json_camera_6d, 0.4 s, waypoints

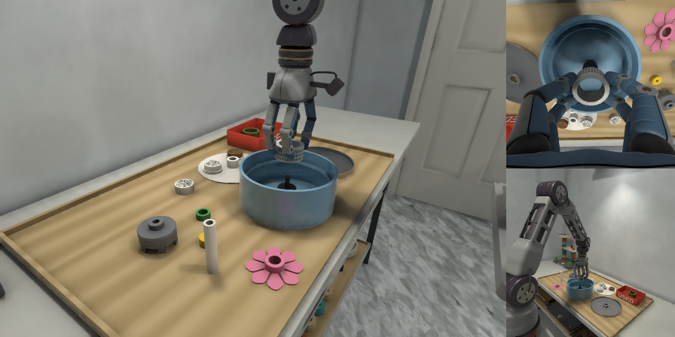R 71 -46 594, -1 90 43, -57 35 -74, 38, tips 19 -27 146, 18 28 146, -18 27 146, -18 -27 146. Base. Camera 362, 1 -90 -44
{"arm": {"position": [0.071, -0.046, 0.594], "rotation": [0.823, 0.255, -0.507, -0.568, 0.352, -0.744], "gripper": 0.038, "thumb": [0.019, -0.027, 0.146], "index": [0.018, 0.028, 0.146], "middle": [-0.018, 0.027, 0.146], "ring": [-0.018, -0.027, 0.146]}, "base": [0.000, 0.000, 0.000]}

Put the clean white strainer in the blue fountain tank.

{"arm": {"position": [0.072, -0.012, 0.611], "rotation": [0.828, 0.252, -0.501, -0.561, 0.356, -0.748], "gripper": 0.024, "thumb": [0.018, -0.014, 0.142], "index": [0.018, 0.009, 0.140], "middle": [-0.018, 0.008, 0.140], "ring": [-0.018, -0.008, 0.140]}, "base": [0.000, 0.000, 0.000]}
